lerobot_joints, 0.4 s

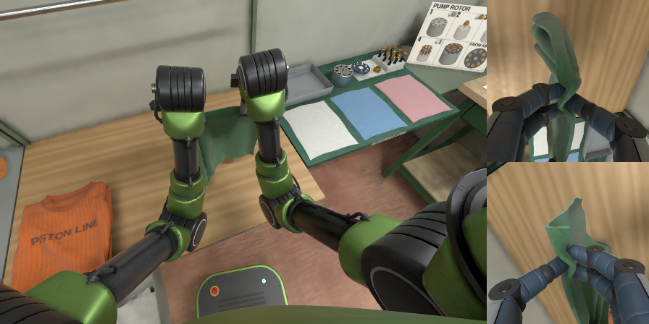R joints -18 30 131 -15 -107 -168, 557 -97 1152, 25 7 -97, -97 8 -24, 0, tips 0 -7 142, 12 8 144, -12 8 145. L joints -29 30 129 -29 -108 -162, 540 41 1152, 25 -4 -97, 95 18 24, 0, tips 0 7 142, 12 -8 145, -12 -7 145. Torso joints 607. Base. Head -10 58. Camera 102 -12 1599, 52 -9 -85, -18 -98 0
{"right_j1.pos": -18.2, "right_j2.pos": 29.5, "right_j3.pos": 130.9, "right_j4.pos": -15.3, "right_j5.pos": -107.0, "right_j6.pos": -167.6, "right_grip.pos": 0, "right_thumb_x.pos": 0.0, "right_thumb_y.pos": -7.2, "right_thumb_z.pos": 142.2, "right_index_x.pos": 11.5, "right_index_y.pos": 8.3, "right_index_z.pos": 144.3, "right_middle_x.pos": -11.5, "right_middle_y.pos": 8.1, "right_middle_z.pos": 144.7, "left_j1.pos": -28.8, "left_j2.pos": 30.4, "left_j3.pos": 128.9, "left_j4.pos": -29.0, "left_j5.pos": -108.0, "left_j6.pos": -161.5, "left_grip.pos": 0, "left_thumb_x.pos": 0.0, "left_thumb_y.pos": 6.9, "left_thumb_z.pos": 142.1, "left_index_x.pos": 11.5, "left_index_y.pos": -8.4, "left_index_z.pos": 145.1, "left_middle_x.pos": -11.5, "left_middle_y.pos": -7.4, "left_middle_z.pos": 144.6, "t1.pos": 607.3, "forward.pos": 0.0, "left.pos": 0.0, "turn_left.pos": 0.0, "pan.pos": -10.1, "tilt.pos": 58.0}

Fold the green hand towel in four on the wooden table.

{"right_j1.pos": -18.2, "right_j2.pos": 29.5, "right_j3.pos": 130.9, "right_j4.pos": -15.4, "right_j5.pos": -107.0, "right_j6.pos": -167.6, "right_grip.pos": 0, "right_thumb_x.pos": 0.0, "right_thumb_y.pos": 3.8, "right_thumb_z.pos": 136.8, "right_index_x.pos": 11.5, "right_index_y.pos": 0.3, "right_index_z.pos": 140.6, "right_middle_x.pos": -11.5, "right_middle_y.pos": -2.3, "right_middle_z.pos": 140.3, "left_j1.pos": -28.8, "left_j2.pos": 30.4, "left_j3.pos": 128.9, "left_j4.pos": -29.0, "left_j5.pos": -107.9, "left_j6.pos": -161.6, "left_grip.pos": 0, "left_thumb_x.pos": 0.0, "left_thumb_y.pos": -4.1, "left_thumb_z.pos": 136.6, "left_index_x.pos": 11.5, "left_index_y.pos": 2.2, "left_index_z.pos": 140.8, "left_middle_x.pos": -11.5, "left_middle_y.pos": 1.0, "left_middle_z.pos": 140.5, "t1.pos": 607.4, "forward.pos": 0.0, "left.pos": 0.0, "turn_left.pos": 0.0, "pan.pos": -10.0, "tilt.pos": 58.0}
